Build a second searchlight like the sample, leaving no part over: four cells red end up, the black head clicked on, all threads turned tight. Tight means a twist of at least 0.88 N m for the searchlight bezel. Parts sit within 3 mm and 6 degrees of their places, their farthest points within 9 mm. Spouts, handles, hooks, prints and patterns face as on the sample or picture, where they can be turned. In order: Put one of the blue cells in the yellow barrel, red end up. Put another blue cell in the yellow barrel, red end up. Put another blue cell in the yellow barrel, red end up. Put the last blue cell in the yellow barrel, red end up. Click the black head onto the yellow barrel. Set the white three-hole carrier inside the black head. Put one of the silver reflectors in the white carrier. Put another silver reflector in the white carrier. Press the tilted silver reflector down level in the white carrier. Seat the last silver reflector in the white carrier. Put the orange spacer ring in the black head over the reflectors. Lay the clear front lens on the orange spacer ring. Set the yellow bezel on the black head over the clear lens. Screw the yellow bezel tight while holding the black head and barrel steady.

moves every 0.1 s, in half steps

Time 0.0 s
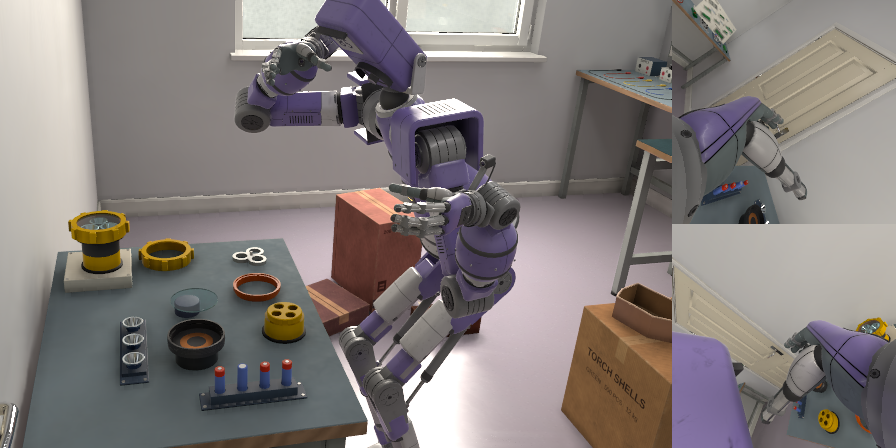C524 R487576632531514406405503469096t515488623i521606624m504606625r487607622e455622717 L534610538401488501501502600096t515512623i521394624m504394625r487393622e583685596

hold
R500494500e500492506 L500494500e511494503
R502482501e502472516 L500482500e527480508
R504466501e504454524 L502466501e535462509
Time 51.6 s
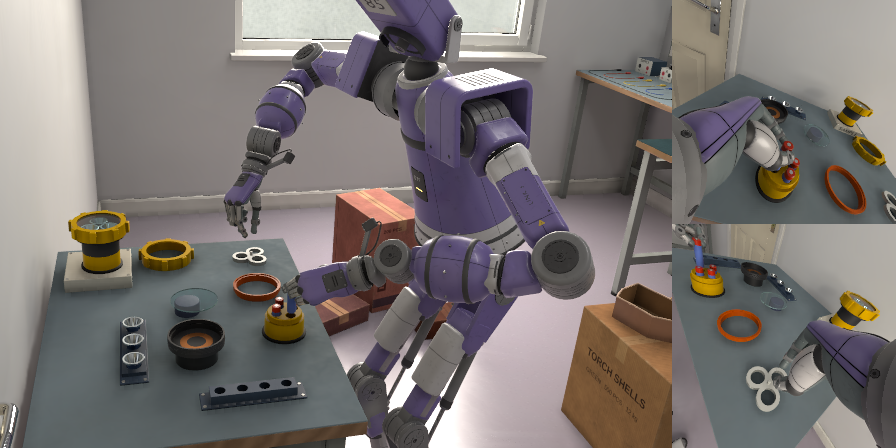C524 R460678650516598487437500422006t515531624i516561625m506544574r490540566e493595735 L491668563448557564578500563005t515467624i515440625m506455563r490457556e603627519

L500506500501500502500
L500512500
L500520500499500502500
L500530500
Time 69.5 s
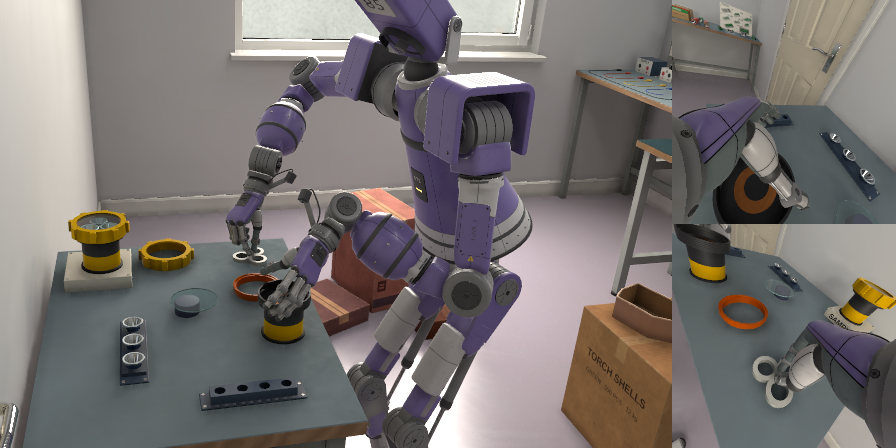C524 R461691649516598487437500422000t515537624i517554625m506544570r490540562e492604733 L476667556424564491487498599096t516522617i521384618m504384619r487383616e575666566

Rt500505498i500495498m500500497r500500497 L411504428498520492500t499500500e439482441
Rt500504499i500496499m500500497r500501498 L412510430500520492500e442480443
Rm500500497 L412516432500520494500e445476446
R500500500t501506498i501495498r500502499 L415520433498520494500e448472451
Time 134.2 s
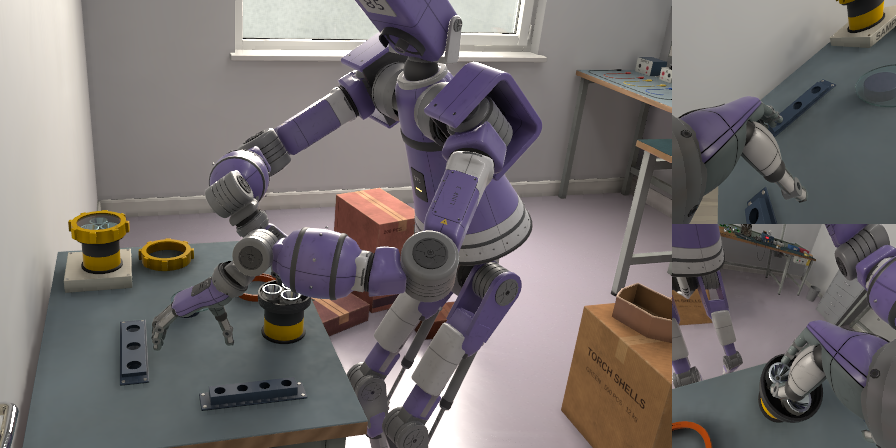C524 R490670573512597523588500453021t515521624i515570626m507543569r490541561e469627642 L448681534497600505600503506096t515515621i521392623m504391624r487391620e548632521

R501500498500510500500
R502500499500508500500
R502500499500506500500
R502502499500504500500
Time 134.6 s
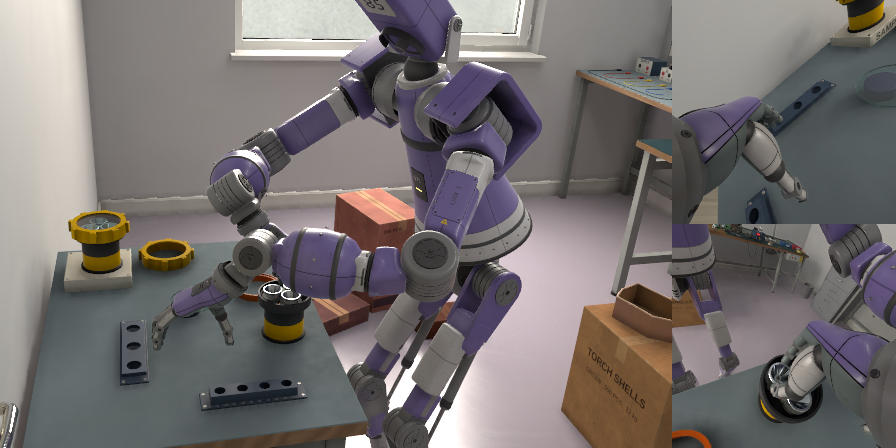C524 R490670572513597522585500448021t515521624i515570626m507543569r490541561e469628644 L448681534497600505600503506096t515515621i521392623m504391624r487391620e548632521

hold
hold
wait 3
R502500499
hold
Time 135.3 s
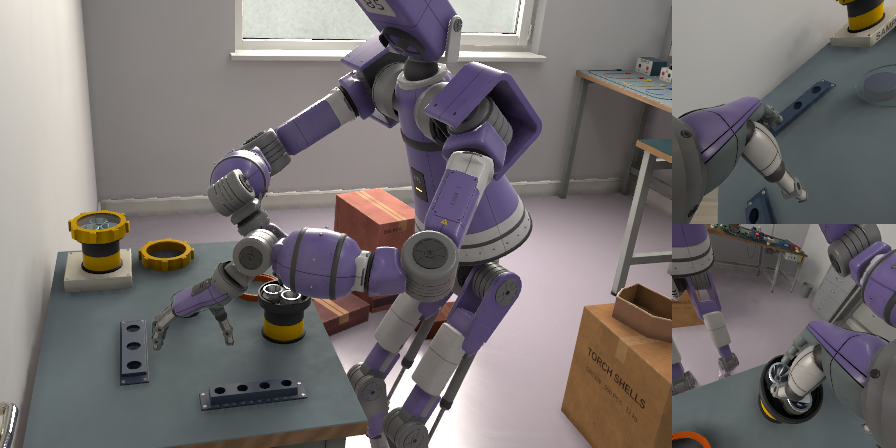C524 R490670572514597522585500447021t515521624i515570626m507543569r490541561e469628644 L448681534497600505600503506096t515515621i521392623m504391624r487391620e548632521

R504500501
hold
hold
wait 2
Rt499505499i500496499r500500499
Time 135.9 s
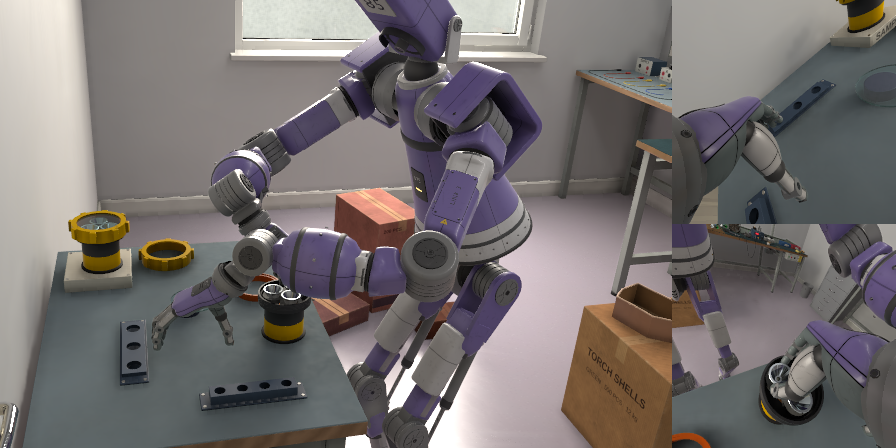C524 R491670572514597522585500447021t515520624i515569626m507543569r490541561e469628644 L448681534497600505600503506096t515515621i521392623m504391624r487391620e548632521

Rt500502500i500499500r500500499
Rt500499500i500501500r500500501
Ri500502500r500500501
Rt500498500i500502500
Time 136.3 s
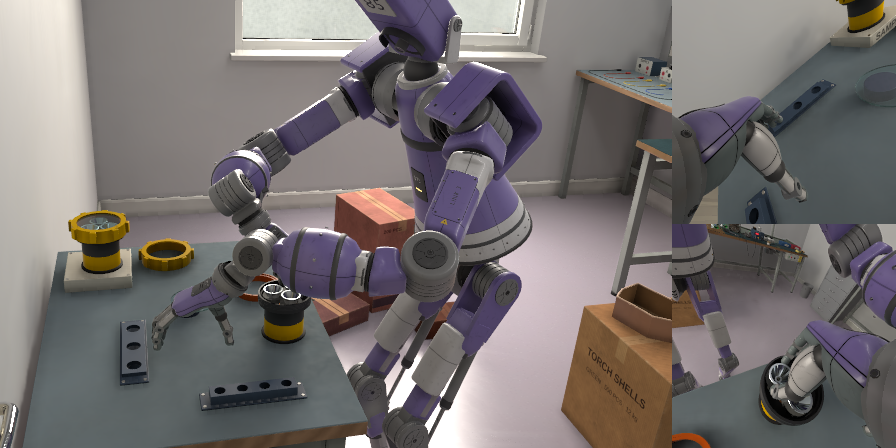C524 R491670572514597522585500447024t515518624i515571626m507543569r490541562e469629644 L448681534497600505600503506096t515515621i521392623m504391624r487391620e548632521

Rt500498500i500503500
Rt500496500i500504500
hold
Rt500499500i500504500m500500502r500500502
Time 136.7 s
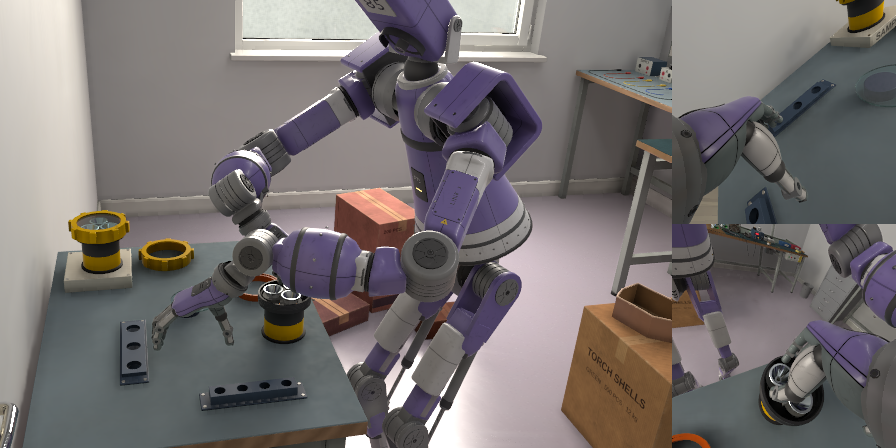C524 R491670572514597522585500447029t514515624i515575626m507543569r490541562e469629644 L448681534497600505600503506096t515515621i521392623m504391624r487391620e548632521

Rt500502500m500500504r500499503
Rm500500504r500499503
Rm500500503r500500502
hold
Rr500500501
hold
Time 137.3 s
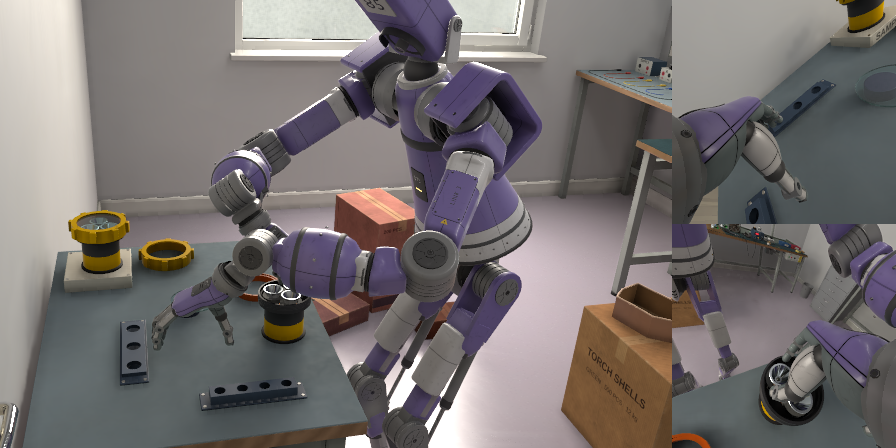C524 R491670572514597522585500447028t515517624i515577626m507543574r490540566e469629644 L448681534497600505600503506096t515515621i521392623m504391624r487391620e548632521

hold
R500496500
R500490500
R500484500500506500500
R500482500499512498500
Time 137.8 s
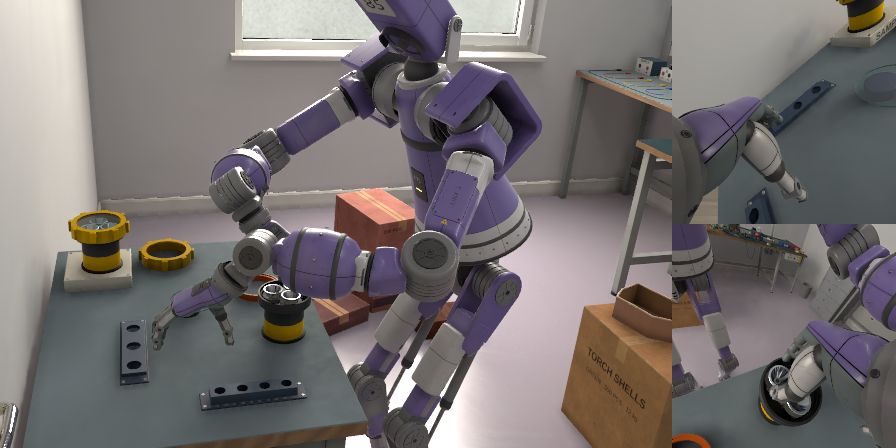C524 R491668572514597522584500446028t515517624i515577626m507543574r490540566e469628645 L448681534497600505600503506096t515515621i521392623m504391624r487391620e548632521

R499484498499520498500
R499488496499528498500e492500525
R498494494499534498500m500500501
R497498495499538498500
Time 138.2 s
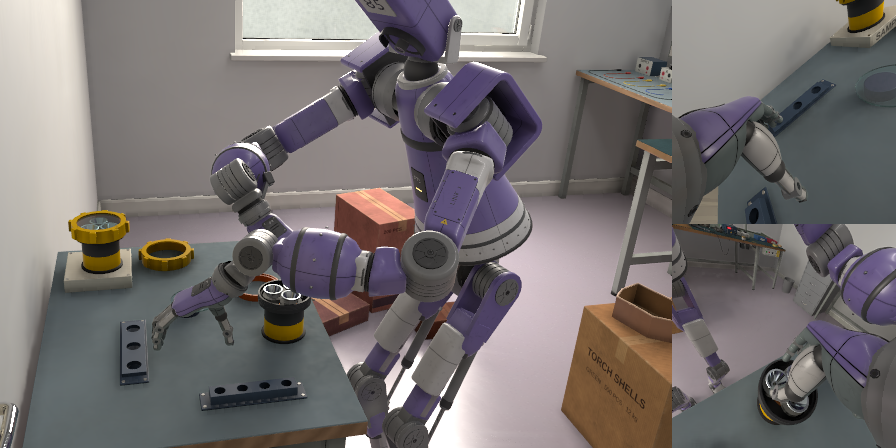C524 R491666572518597519575499433028t515517624i515577626m507543574r490540566e467628649 L448681534497600505600503506096t515515621i521392623m504391624r487391620e548632521

R497500495501540498500
R498498494501540498500
R498500494499540498500
R498500494499540498500
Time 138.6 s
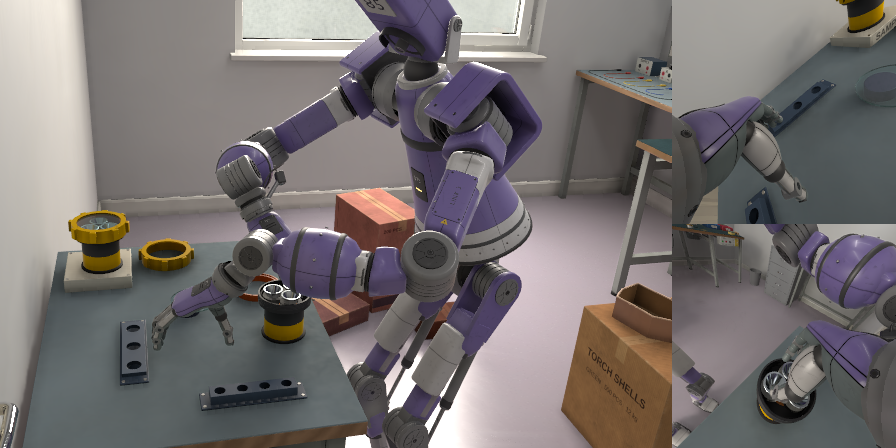C524 R491666570524596513552499415028t515517624i515577626m507543574r490540566e467631656 L448681534497600505600503506096t515515621i521392623m504391624r487391620e548632521

R499500496499538498500
R499500496499538498500
R498500494499540498500
R498500494499540498500
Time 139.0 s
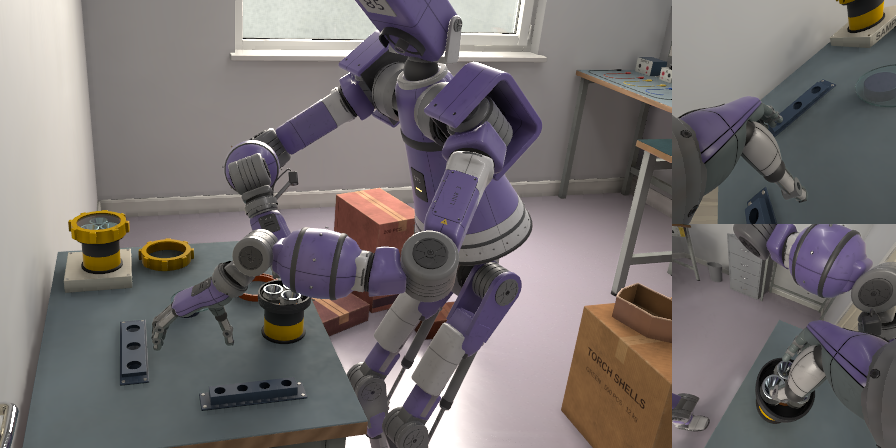C524 R490666569528596506526498403028t515517624i515577626m507543574r490540566e468633662 L448681534497600505600503506096t515515621i521392623m504391624r487391620e548632521

R499500496499538498500
R499500496499538498500
R499500496499540496500
R501500496499540496500
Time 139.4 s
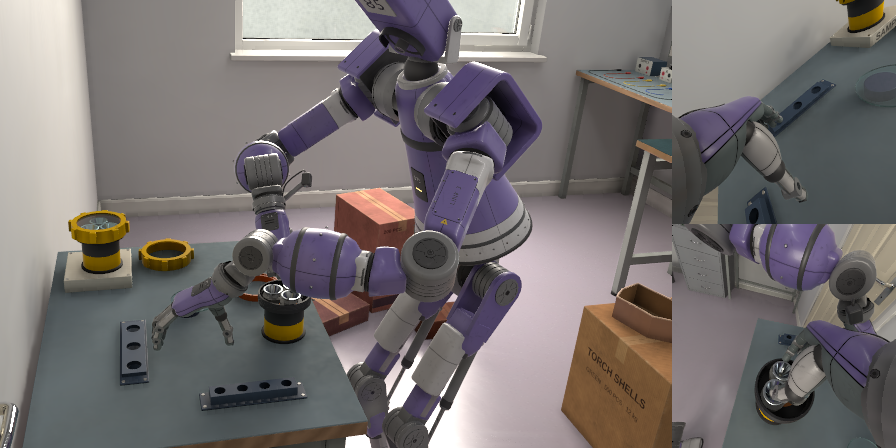C524 R490665567530595497497497400028t515517624i515577626m507543574r490540566e470636666 L448681534497600505600503506096t515515621i521392623m504391624r487391620e548632521

R499500496501540498500
R498500494501540498500
R500500494499540498500
R501500496499538498500e515518496
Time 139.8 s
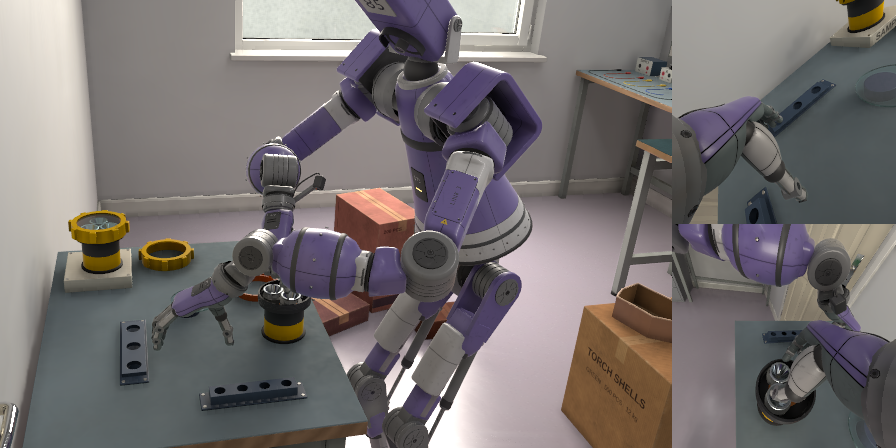C524 R490665566530595488469498405028t515517624i515577626m507543574r490540566e474641667 L448681534497600505600503506096t515515621i521392623m504391624r487391620e548632521

R501500496501538498500
R500500494501540498500
R500500494499540498500
R500500494499538498500
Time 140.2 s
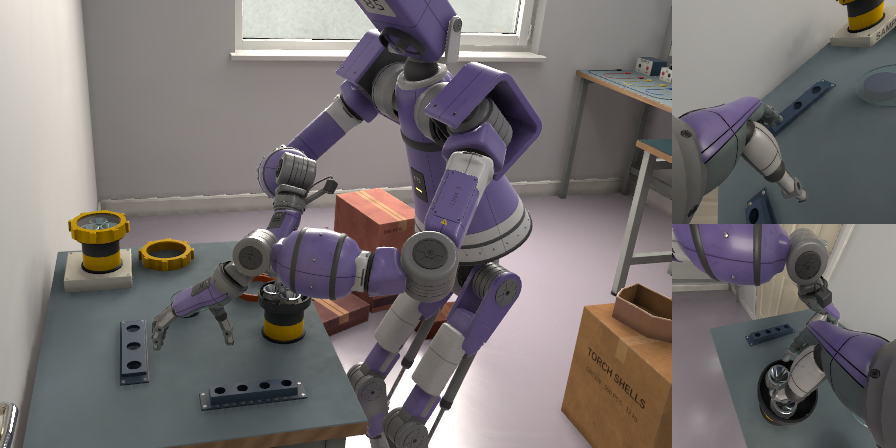C524 R490665564527594479440499420028t515517624i515577626m507543574r490540566e478645665 L448681534497600505600503506096t515515621i521392623m504391624r487391620e548632521

R501500496502536499500
R501500496502530499500
R501500498500522500500
R499500498500512500500
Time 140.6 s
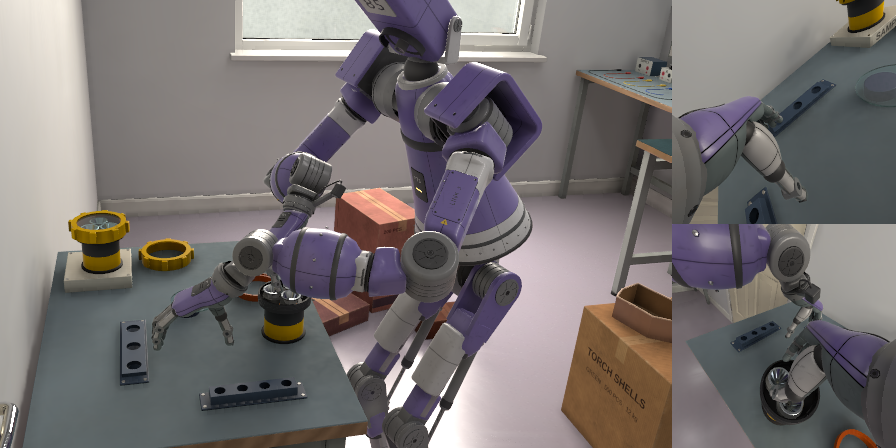C524 R490665563522594474424500435028t515517624i515577626m507543574r490540566e482649661 L448681534497600505600503506096t515515621i521392623m504391624r487391620e548632521

R500500500500506500500
hold
hold
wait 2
R500502500
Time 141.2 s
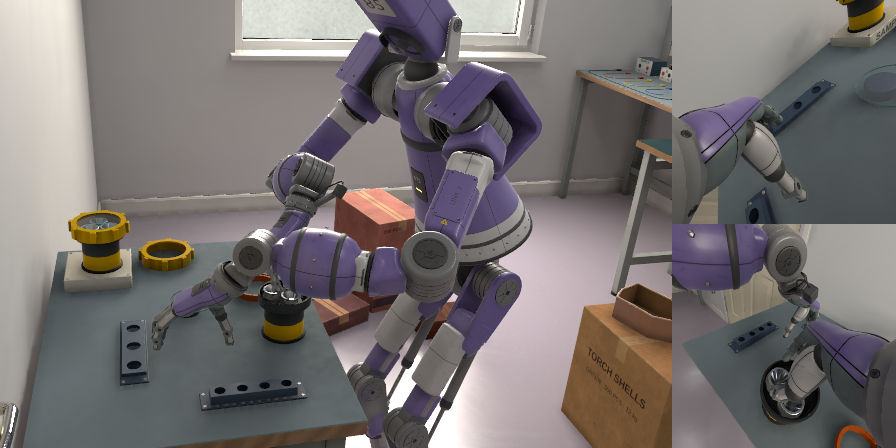C524 R490665563521594473422500437028t515517624i515577626m507543574r490540566e483649661 L448681534497600505600503506096t515515621i521392623m504391624r487391620e548632521

R499506498
R499510498
R498512499
R498514499
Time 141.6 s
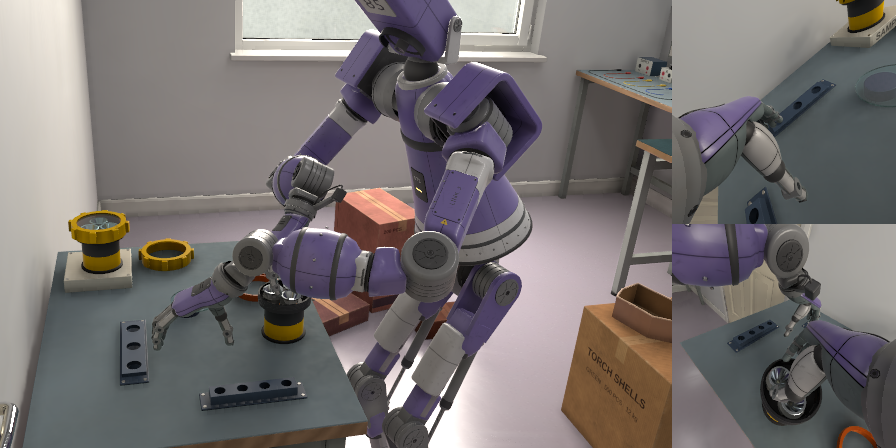C524 R490667563521594473422500437028t515517624i515577626m507543574r490540566e483650661 L448681534497600505600503506096t515515621i521392623m504391624r487391620e548632521

R498516501
R500514500
R500512500
R500508500
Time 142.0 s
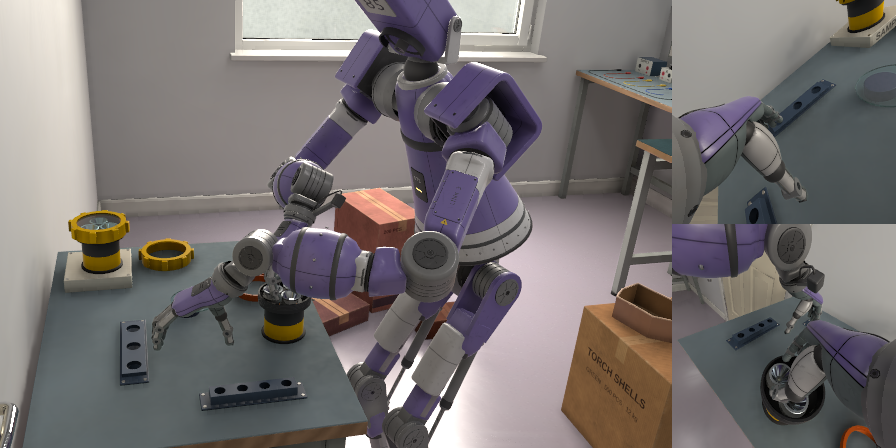C524 R489670563521594473422500437028t515517624i515577626m507543574r490540566e484651662 L448681534497600505600503506096t515515621i521392623m504391624r487391620e548632521

hold
hold
Rt500503500i500497500
Rt500505500i500494500
hold
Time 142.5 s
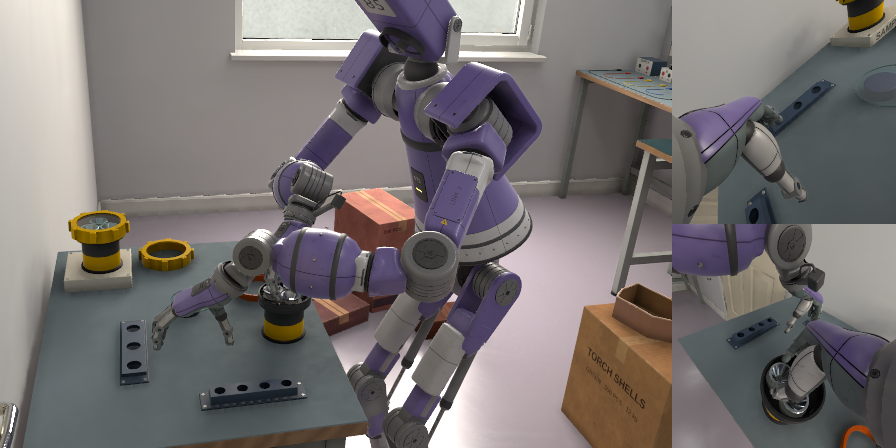C524 R489670563521594473422500437023t515520624i515573626m507543574r490540566e484651662 L448681534497600505600503506096t515515621i521392623m504391624r487391620e548632521

Rt500504500i500494500
Rt500501500i500497500
Rt501504499i501495499m500500499r500500499
Rm500500497r500500498
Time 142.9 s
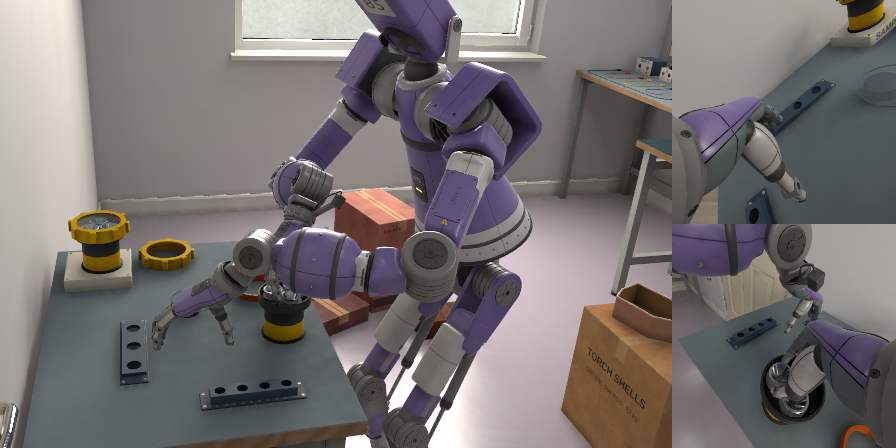C524 R489670563521594473422500437022t515521625i515572626m507543574r490540566e484651662 L448681534497600505600503506096t515515621i521392623m504391624r487391620e548632521

Rt501506499i501494499r500500497
Rt500506499m500500497r500500497
Ri500495499m500500497
R500500500500502500500t500505499r500501498
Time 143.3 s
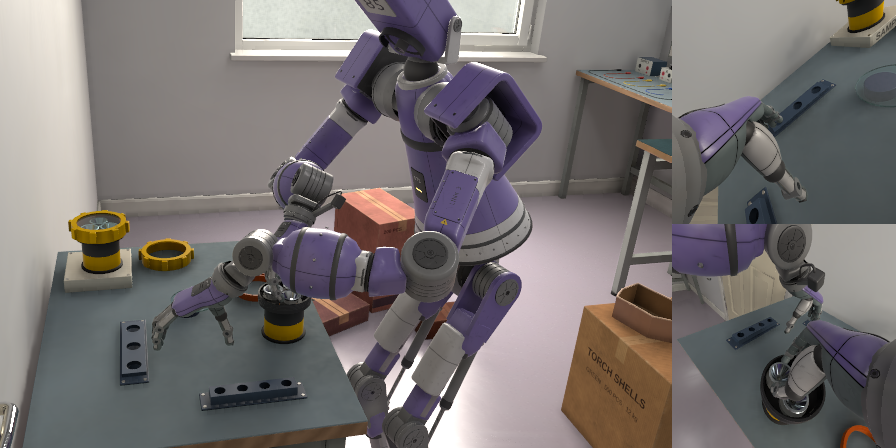C524 R489670563521594473422500437021t515521624i515571626m507543571r490540562e484651662 L448681534497600505600503506096t515515621i521392623m504391624r487391620e548632521

R498500499500504500500e497496497
R498500499500506500500
R498502501502508499500
R500502500502510499500
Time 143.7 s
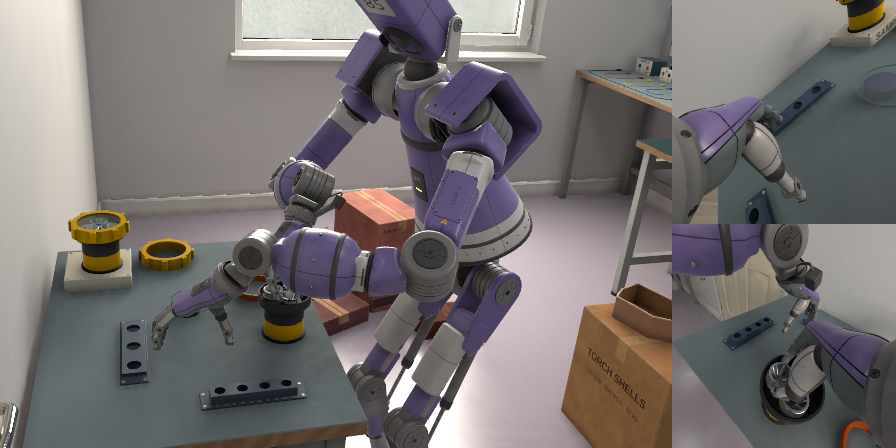C524 R489671563520594473419500441021t515521624i515571625m507543569r490541561e484650661 L448681534497600505600503506096t515515621i521392623m504391624r487391620e548632521

R498500499500510500500
R496500499500510500500
R496500501500508500500
R498500501500508500500
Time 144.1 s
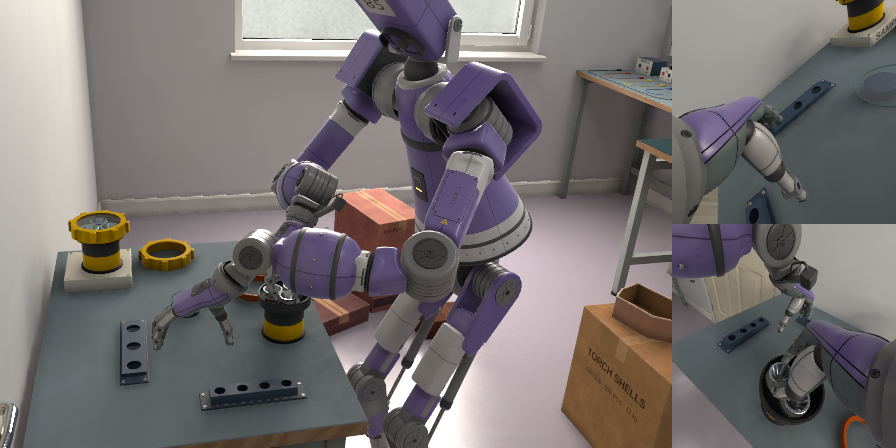C524 R488671563518594471415500447021t515521624i515571625m507543569r490541561e486651660 L448681534497600505600503506096t515515621i521392623m504391624r487391620e548632521

hold
R500500500500504500500
hold
hold
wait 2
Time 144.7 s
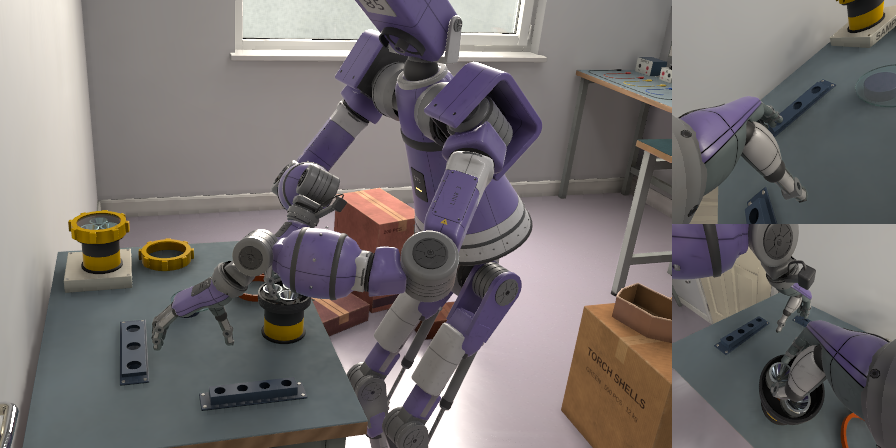C524 R488671563518594471414500449021t515521624i515571625m507543569r490541561e487652660 L448681534497600505600503506096t515515621i521392623m504391624r487391620e548632521

R502500499t500504500i501496500m500501499
Rt500501500i500499500m500500499
Rt500499500i500501500m500500501
Rt500499500i500501500m500499501
Rt500498500i500502500
Rt500497500i500502500
Ri500503500
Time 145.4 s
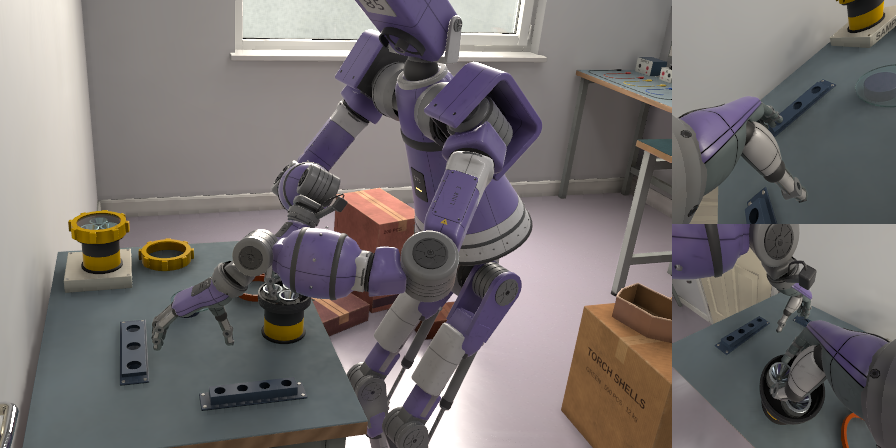C524 R488671563518594471414500449025t515518624i515574626m507543569r490541561e487652660 L448681534497600505600503506096t515515621i521392623m504391624r487391620e548632521

Ri500503500m500500502r500500502
Rm500501503r500499503
Rm500501504r500499504
hold
Rr500500502
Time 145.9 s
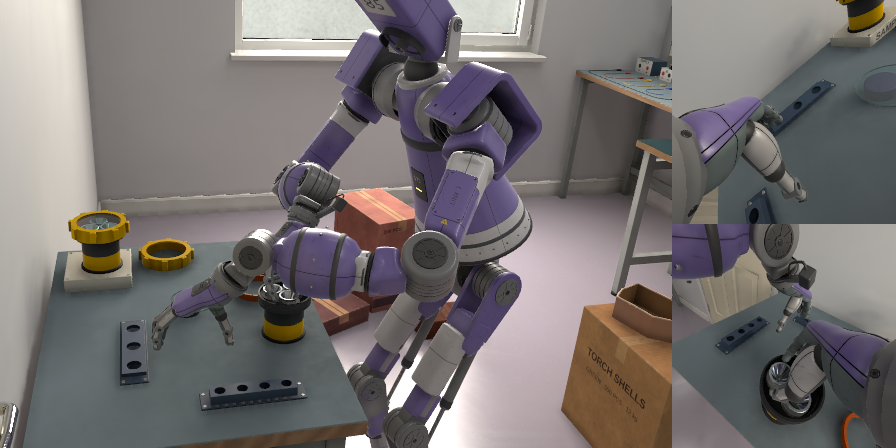C524 R488671563518594471414500449028t515517624i515576626m507544573r490540564e487652660 L448681534497600505600503506096t515515621i521392623m504391624r487391620e548632521

hold
hold
R500496500
R500492500
R500484500
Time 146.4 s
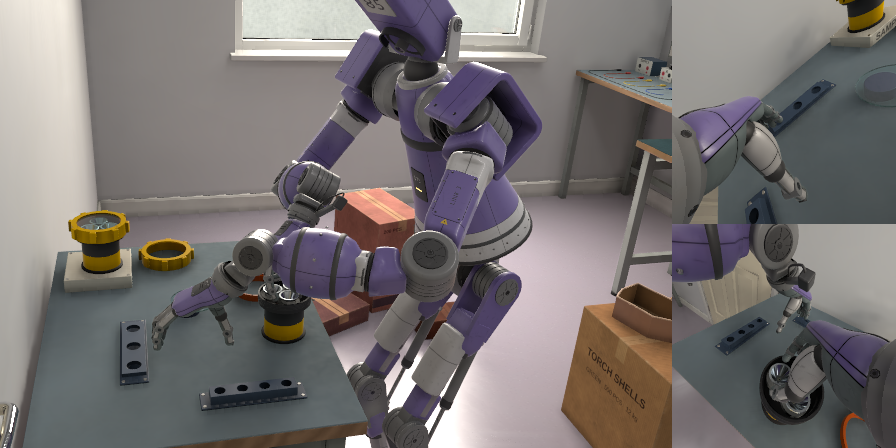C524 R488669563518594471414500449028t515517624i515576626m507544574r490540566e487652659 L448681534497600505600503506096t515515621i521392623m504391624r487391620e548632521

R500476500
R500470500
R500470500
R500478500
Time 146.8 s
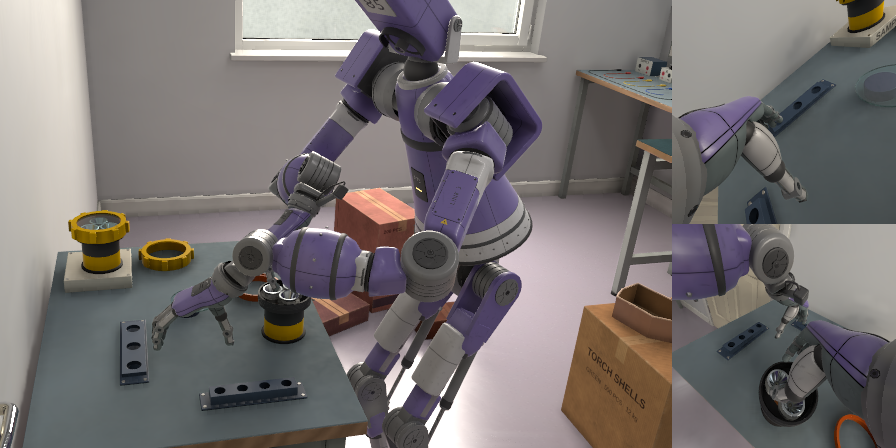C524 R488663563518594471414500449028t515517624i515576626m507544574r490540566e485651657 L448681534497600505600503506096t515515621i521392623m504391624r487391620e548632521

R499484498
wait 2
R501500502
hold
Ri500501500
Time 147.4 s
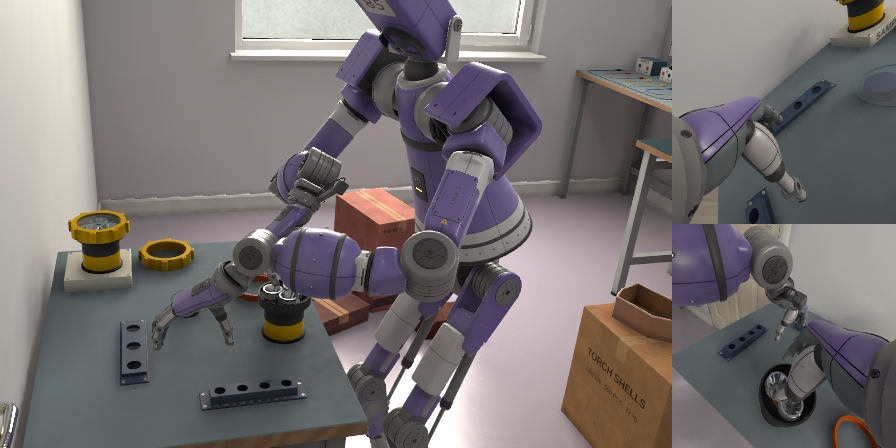C524 R488662563518594471414500449028t515517624i515576626m507544574r490540566e485650656 L448681534497600505600503506096t515515621i521392623m504391624r487391620e548632521

Rt500494501i500509499m499501505r500500501
Rt499477500i501527496m498510522r499502516
Rt500459491i504541488m497544540r497525542
Rt500456484i506539486m498577531r495561547
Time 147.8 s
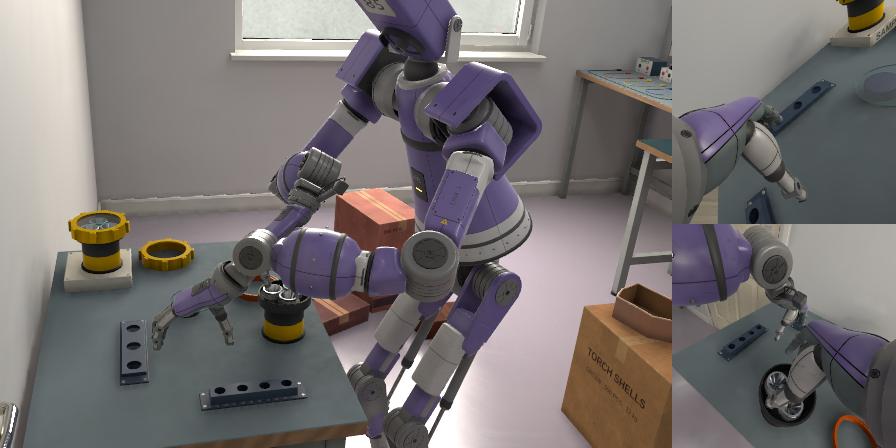C524 R488662563518594471414500449066t514496625i516600622m505553597r489542583e485650656 L448681534497600505600503506096t515515621i521392623m504391624r487391620e548632521

Rt500467482i505526487m499577512r496587522
Ri503515490r500569499
Rt500494494m501519493
Ri500504497r502511494
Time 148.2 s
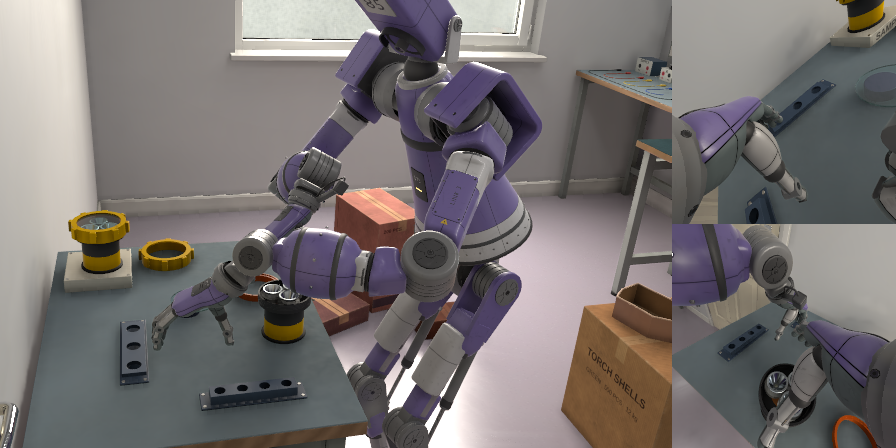C524 R488662563518594471414500449096t514464607i521628608m504629609r487627607e485650656 L448681534497600505600503506096t515515621i521392623m504391624r487391620e548632521

Rt501503503i500499502m500497503r501498502
R496504507500498500500t500509507i500492507m500490508r500491508 L496494507
R491510521501494502500t500512509i500488510m500487510r500488510e489496530 L492488517
R482518542501490502500t500511508i500488510m500488509r500489508e484494560 L484478535
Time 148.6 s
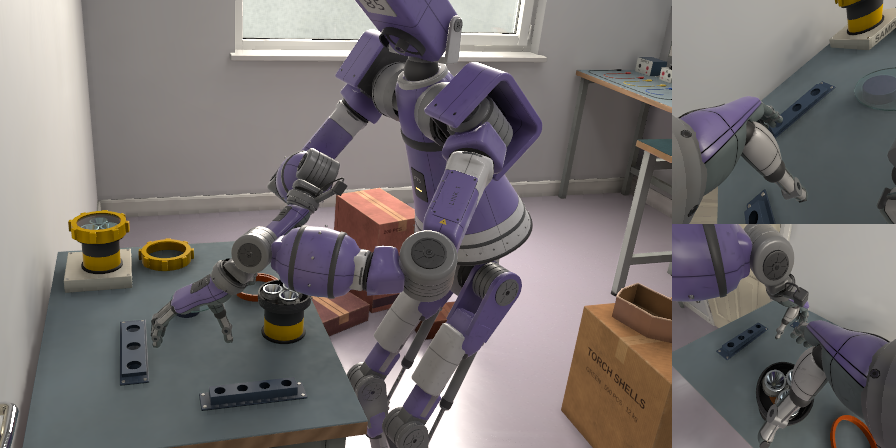C524 R488663564518594471415500448096t515469611i521625611m504624614r488624611e484650659 L448680535497600505600503506096t515515621i521392623m504391624r487391620e547632521

R472526561500488500500t500508505i500495504m500495504r500494504e487492584 L478470549
R464536577500484500500i500495503m500496502r500497502e488488606 L469458564
R462540584501482502500t500499501i500496502e491478618 L466454569
R461540589502480501500t500494496i500495503 L467452571
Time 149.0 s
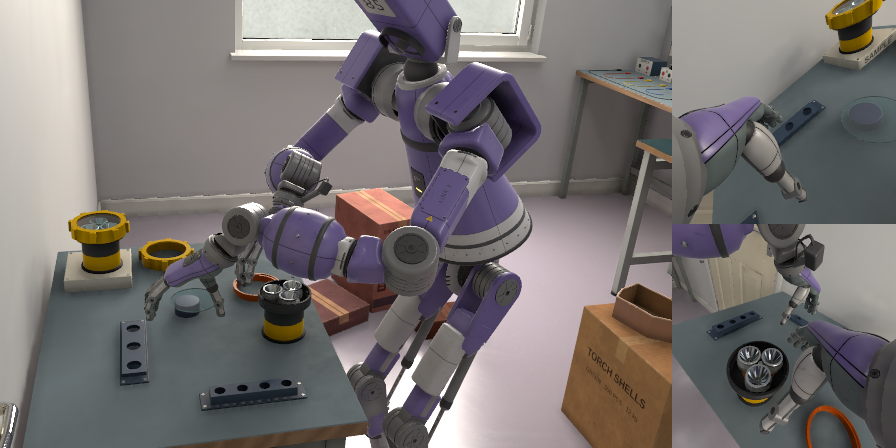C524 R482669577520594473420500440096t515479618i521616618m504616620r488616617e481647680 L442674546497600505600503506096t515515621i521392623m504391624r487391620e539631525

R460540591502480499500t500497498i500499501 L465452573
R461542589502480499500t500503501 L467456573
R459542589501482502500t500504502 L465452573
R463538582501484502500t500503502i500499500 L469456566
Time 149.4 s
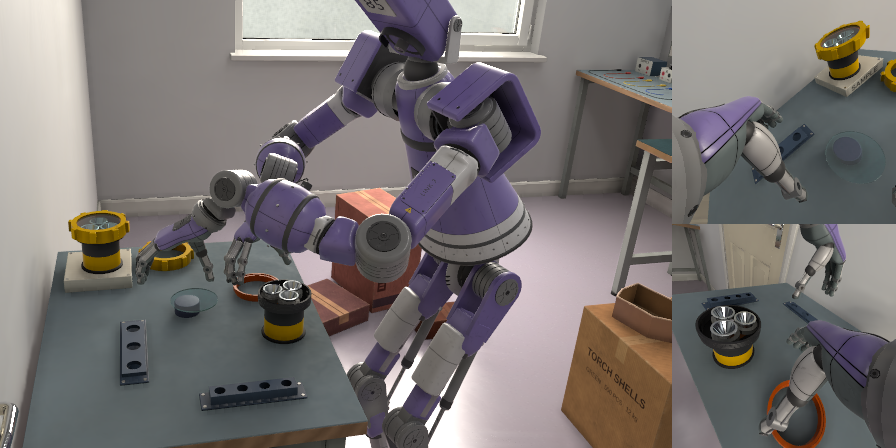C524 R473677596522595478430500428096t515477617i521614620m504614620r488615617e482637703 L435663561497600505600503506096t515515621i521392623m504391624r487391620e528629532

R469532570500486500500t500502500i500498501m500499501 L473464556
R478522549502490499500t500501500i500500499m500500501 L481474540
R485514531502494499500i500501499 L488484524
R493506514500496500500 L494492510
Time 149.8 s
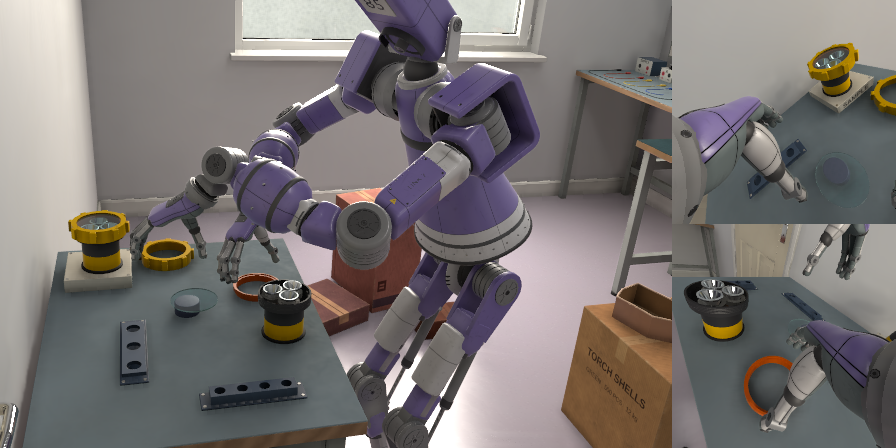C524 R467684610524595480437500422096t515480618i521613620m504614621r488615617e483630712 L430656572497600505600503506096t515515621i521392623m504391624r487391620e521627538

hold
hold
hold
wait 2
R501506498
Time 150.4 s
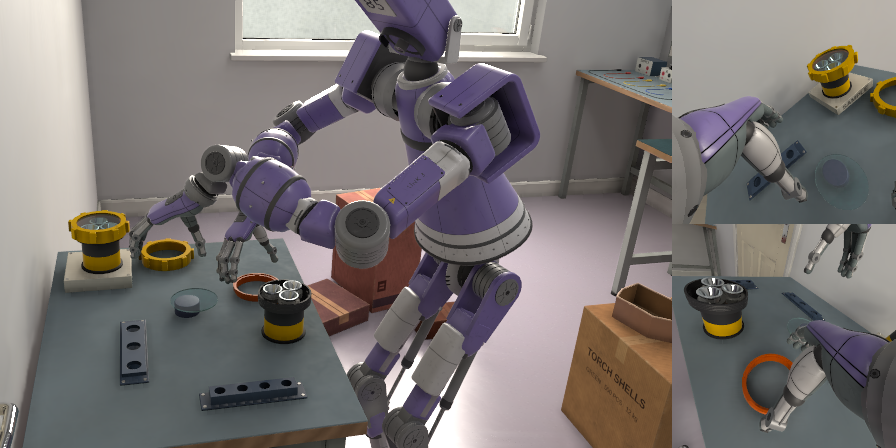C524 R467684610524595480438500422096t515480618i521613619m504615621r488615617e483629713 L429656573497600505600503506096t515515621i521392623m504391624r487391620e520627538

R505512497
R507520496502500499500
R507526496
R507528494
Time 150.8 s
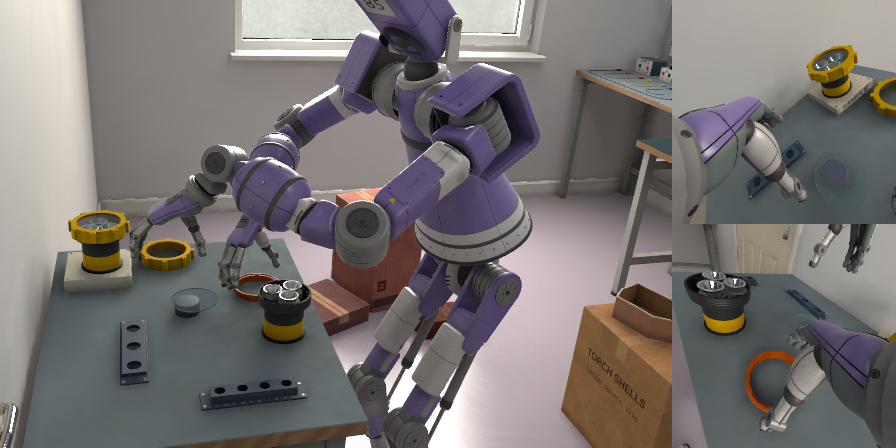C524 R468688610524595481438500422096t515480618i521613619m504615621r488615617e484631712 L430656573497600505600503506096t515515621i521392623m504391624r487391620e521627538

R507524494t500501501i500499501m500496502r500497502
R505518497t500504502i500497502m500494503r500494503
R502510499m500494503r500494503
Rt500504503i500496503m500495503r500494503
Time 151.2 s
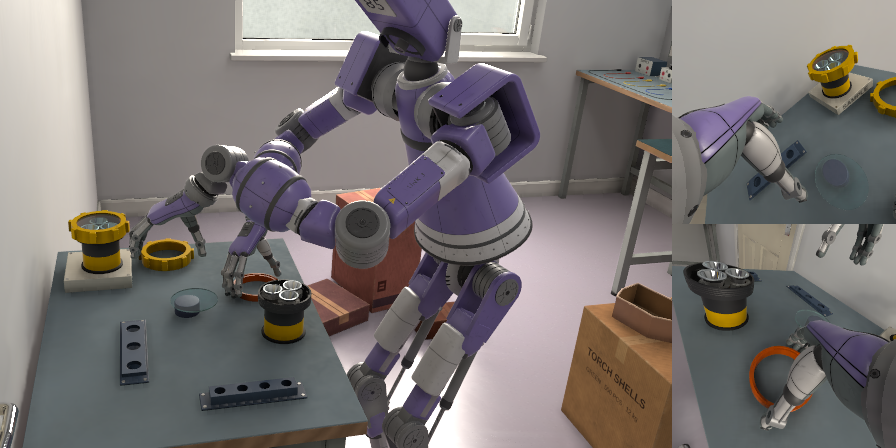C524 R469691609524595481438500422096t515482619i521612620m504610623r488612619e485634711 L430656573497600505600503506096t515515621i521392623m504391624r487391620e521627538

Rt500503502i500496502m500495501r500495502
Rt500503502i500495503m500495501r500496501
R502500499t500506502i500494502m500495500r500496501
Rt500505502m500494500r500494500
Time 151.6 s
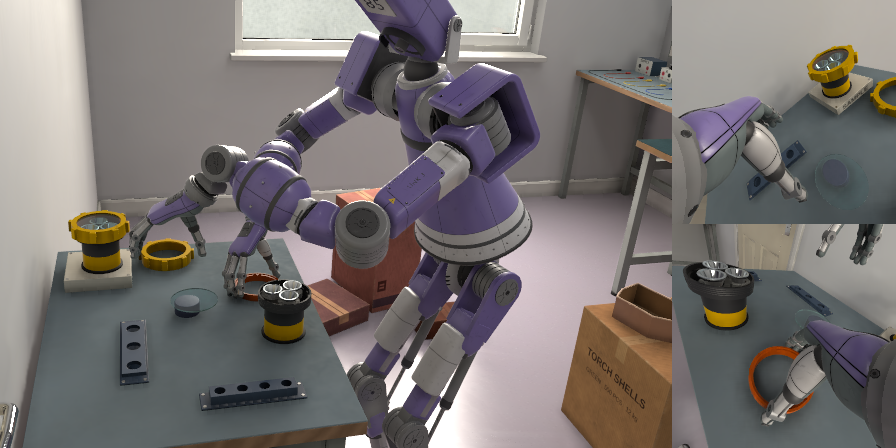C524 R469692609524595481438500422096t515485622i521608623m504605625r488606621e485634711 L430656573497600505600503506096t515515621i521392623m504391624r487391620e521627538

Rt500503501i500495502m500499500r500494500
Ri500499500r500495500
Rt500508502i500499500m500499500
Rt500512503i500495501m500497500
